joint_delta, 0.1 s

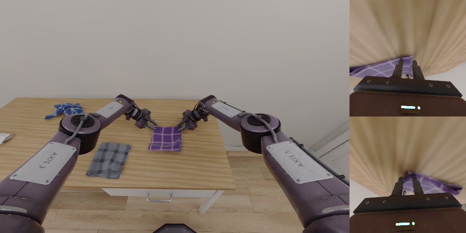R joints 76 6 -111 28 -40 41 22, 669 -31 844, 7 60 -79, -95 -21 -25, 25. L joints 76 11 -118 22 -38 54 19, 679 128 845, 6 -61 -79, 94 -22 25, 25. Torso joints 765. Base. Head 0 45. Camera 140 1 1478, 70 0 -71, 0 -100 0

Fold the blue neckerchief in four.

R515559543589493438481504 L520562561591469429456504 B500500500 E500500
